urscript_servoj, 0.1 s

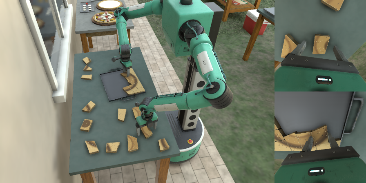R joints 68 34 -104 116 -119 76 68, 422 -99 32, 1 0 -100, 34 -94 1, 53. L joints 62 83 -100 115 68 -58 -37, 386 463 25, 0 0 -100, -97 -23 0, 98. Torso joints 774. Base. Camera 577 1217 1039, -13 -73 -67, -98 19 -1
servoj([1.1954, 0.5863, -1.8171, 2.0195, -2.0733, 1.3210, 1.1951]) # right
rq_move(132) # right
servoj([1.0809, 1.4406, -1.7461, 2.0090, 1.1895, -1.0109, -0.6497]) # left
rq_move(28) # left
set_torso([0.774])
set_base([0.000, 0.000, 0.0000])

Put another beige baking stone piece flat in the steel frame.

servoj([1.1959, 0.5881, -1.8172, 2.0213, -2.0726, 1.3222, 1.1951]) # right
rq_move(90) # right
servoj([1.0810, 1.4387, -1.7453, 2.0062, 1.1926, -1.0113, -0.6520]) # left
rq_move(121) # left
set_base([0.000, 0.000, 0.0002])
